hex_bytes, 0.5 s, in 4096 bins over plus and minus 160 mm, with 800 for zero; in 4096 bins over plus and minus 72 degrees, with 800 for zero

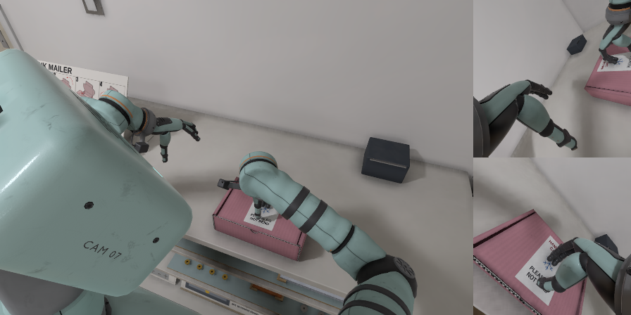R 49 608 483, -7 99 -15, 41 17 90, 35, tips 12 15 104, 18 62 105, 3 63 105. L -155 489 590, 13 98 11, -75 17 -64, 81, tips 13 10 103, 18 -89 104, 3 -90 105. Base. Camera 691, -2 67 75, 100 3 0

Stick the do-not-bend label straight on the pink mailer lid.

80A9A68038008008009138008008008008008008008008007FF800800800800800000800800800800800800800800800800800800
